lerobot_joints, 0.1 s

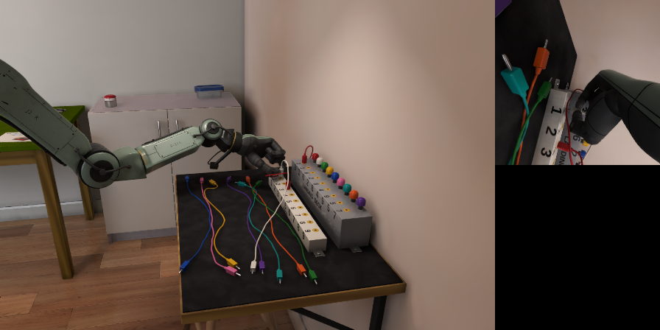R joints -23 29 71 -41 -43 -24, 831 163 59, 59 -64 -50, 75 66 4, 0, tips 22 42 129, 24 67 132, 8 54 75, -13 52 67. Torso joints 538. Base. Camera 443 -872 529, 24 90 -38, 97 -25 0
{"j1.pos": -22.5, "j2.pos": 29.2, "j3.pos": 70.9, "j4.pos": -41.4, "j5.pos": -43.3, "j6.pos": -24.4, "grip.pos": 0, "thumb_x.pos": 21.9, "thumb_y.pos": 42.1, "thumb_z.pos": 129.1, "index_x.pos": 24.3, "index_y.pos": 67.3, "index_z.pos": 131.8, "middle_x.pos": 7.9, "middle_y.pos": 54.4, "middle_z.pos": 75.4, "ring_x.pos": -13.5, "ring_y.pos": 51.6, "ring_z.pos": 67.1, "t1.pos": 537.7, "forward.pos": 0.0, "left.pos": 0.0, "turn_left.pos": 0.0}

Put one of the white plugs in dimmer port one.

{"j1.pos": -22.5, "j2.pos": 29.2, "j3.pos": 70.7, "j4.pos": -41.5, "j5.pos": -43.1, "j6.pos": -24.3, "grip.pos": 0, "thumb_x.pos": 24.9, "thumb_y.pos": 60.1, "thumb_z.pos": 119.1, "index_x.pos": 28.3, "index_y.pos": 49.8, "index_z.pos": 120.8, "middle_x.pos": 7.9, "middle_y.pos": 54.4, "middle_z.pos": 75.5, "ring_x.pos": -13.5, "ring_y.pos": 52.2, "ring_z.pos": 66.3, "t1.pos": 537.5, "forward.pos": 0.0, "left.pos": 0.0, "turn_left.pos": 0.0}
